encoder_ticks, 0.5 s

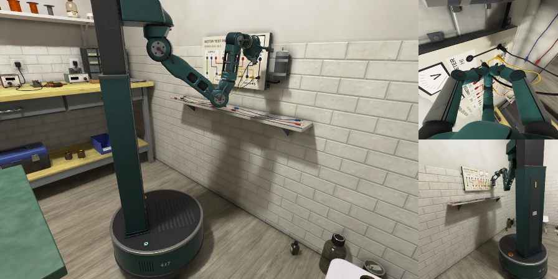R joints 14 45 128 37 -86 -152, 586 50 1105, 56 61 -57, -77 12 -63, 2, tips 0 -7 150, 9 5 152, -9 5 152. Torso joints 518. Base. Camera -40 -1054 1133, 30 88 -37, 95 -32 1
2210,2562,3503,2470,1066,320,2,0,-7,150,9,5,152,-9,5,152,518,0,0,2048

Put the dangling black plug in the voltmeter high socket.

2181,2593,3455,2495,1097,223,0,0,-7,149,3,2,149,-3,2,149,518,0,0,2048
